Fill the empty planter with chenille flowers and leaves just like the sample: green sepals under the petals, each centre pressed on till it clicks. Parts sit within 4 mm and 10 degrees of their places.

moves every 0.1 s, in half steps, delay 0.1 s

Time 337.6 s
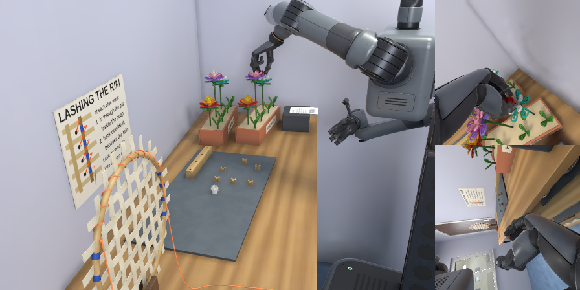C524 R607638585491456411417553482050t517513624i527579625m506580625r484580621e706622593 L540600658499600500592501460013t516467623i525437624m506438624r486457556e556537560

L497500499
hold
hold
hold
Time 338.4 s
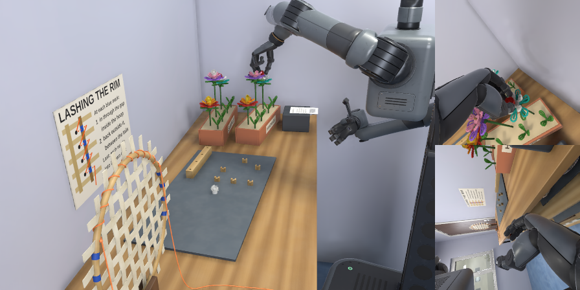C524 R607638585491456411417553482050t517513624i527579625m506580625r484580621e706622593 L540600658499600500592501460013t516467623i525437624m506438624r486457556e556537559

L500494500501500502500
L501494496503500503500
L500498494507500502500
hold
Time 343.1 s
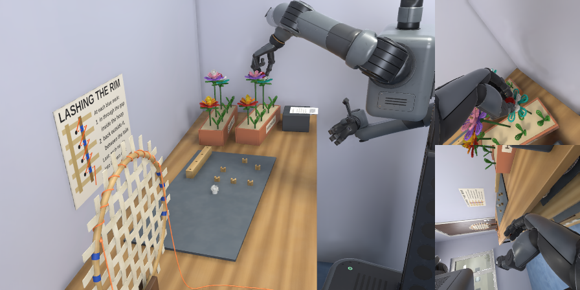C524 R607638585491456411417553482050t517513624i527579625m506580625r484580621e706622593 L541602659500600502592501460013t516467623i525437624m506438624r486457556e556538560

hold
hold
hold
hold
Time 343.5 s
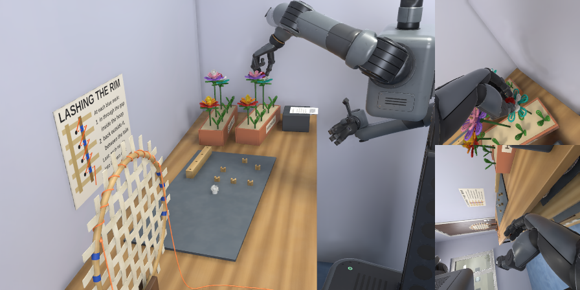C524 R607638585491456411417553482050t517513624i527579625m506580625r484580621e706622593 L541602659500600502592501460013t516467623i525437624m506438624r486457556e556538560

hold
L500502500
L500508500t504477492i499512496m500510496
L500514500t505472489i499515495m500513495
L500518500
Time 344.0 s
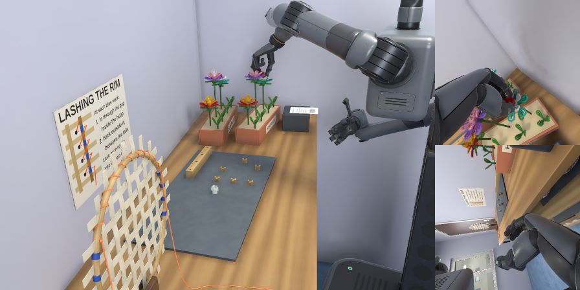C524 R607638585491456411417553482050t517513624i527579625m506580625r484580621e706622593 L541602659500600502592501460012t517467623i525437624m506439624r486457556e556538560

L500524500
L500524500t504472488
hold
L500514500t503471488i499514496m500513494
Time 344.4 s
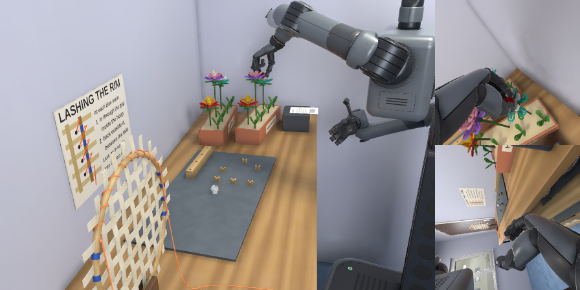C524 R607638585491456411417553482050t517513624i527579625m506580625r484580621e706622593 L541603659499600503592502460012t517466623i525437624m506439624r486457556e556539560

L500506500
L500504500
L500502500
L500502500
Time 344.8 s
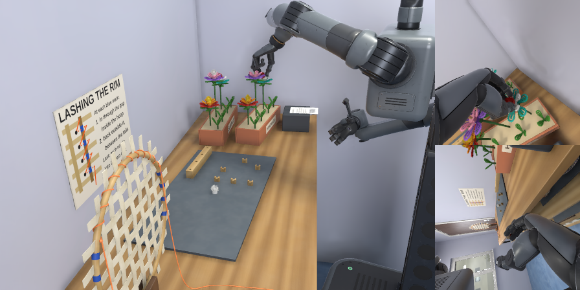C524 R607638585491456411417553482050t517513624i527579625m506580625r484580621e706622593 L541602659500600502592501460012t517466623i525437625m506439624r486457556e556538560

L500502500
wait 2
Lt503478491i499511496m500510495
Lt502483494i499508497m500508497
Lt502487496i499506498m500506498
Lt502490497i500505498m500505498
Lt501492498i500504499m500504499
Lt501493498m500503499
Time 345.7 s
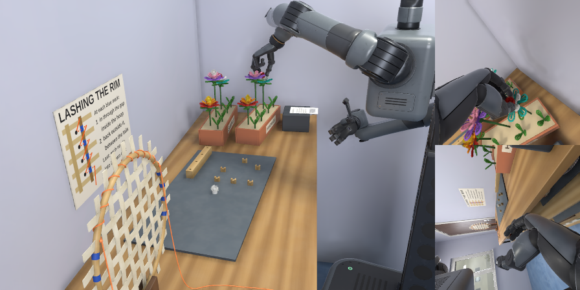C524 R607638585491456411417553482050t517513624i527579625m506580625r484580621e706622593 L541602659500600502592501460013t517467624i525436624m506438624r486457556e556538560

Lt501494498i500503499r500501501
Lt501494499m500502499
Lt501495499i500502500r500501502
Lt500495499r500501502
Lr500501503
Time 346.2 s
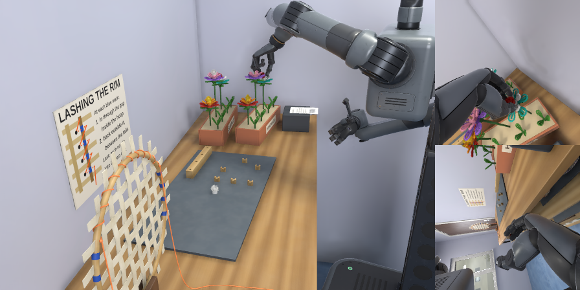C524 R607638585491456411417553482050t517513624i527579625m506580625r484580621e706622593 L541602659500600502592501460015t517468624i525436625m506438624r487458558e556538560

hold
L501502496r500500502
L504502492
L502502493500498500500t500496499
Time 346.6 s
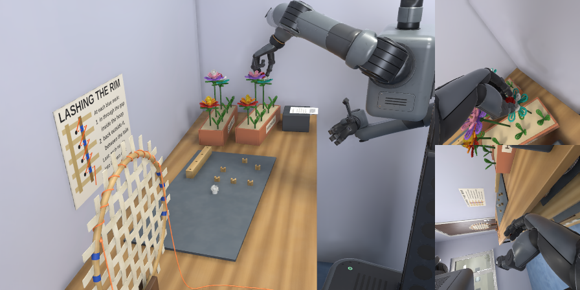C524 R607638585491456411417553482050t517513624i527579625m506580625r484580621e706622593 L541602658500600502592501460015t517468624i525436625m506438624r487459561e555538559

Lr500500501
L499502503m500502500
L496502508
L497502509
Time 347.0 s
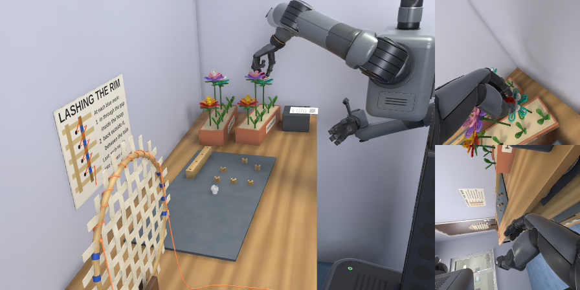C524 R607638585491456411417553482050t517513624i527579625m506580625r484580621e706622593 L541602658500600502592501461015t517468624i525436625m506438625r487459562e556538559

L499502509500498500500
L497502505
hold
hold
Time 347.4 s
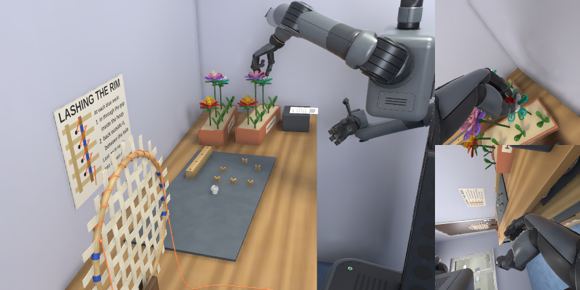C524 R607638585491456411417553482050t517513624i527579625m506580625r484580621e706622593 L540602659500600502592501461015t517468624i525436625m506438625r487459562e556539561

L500502500
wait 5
Lt500498500i500501500m500501500
Lt499500500i500501500m500501500
Lt500501500i500499500m500499500
